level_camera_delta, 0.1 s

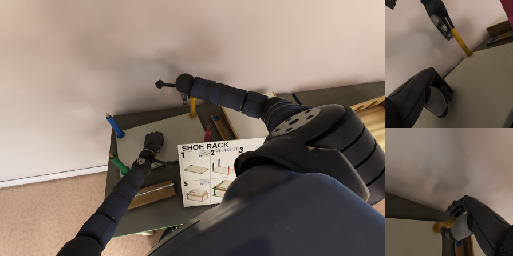R -29 608 569, 0 100 1, 9 -1 100, 34, tips 15 23 125, 21 71 126, 4 71 125, -12 77 123, -27 77 109. L -148 737 414, 8 87 49, -12 49 -86, 0, tips 21 -44 80, 17 -50 125, 6 -43 74, -10 -40 66, -22 -38 60. Base. Head -40 56. Camera 765, 0 83 55, 100 0 0

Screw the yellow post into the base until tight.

R548503498499487500500t501501500i500500500m500499500r500494499l499497500 L496514496497499502500t501499501i500503498m500500500r500501500l500500500 B500500500
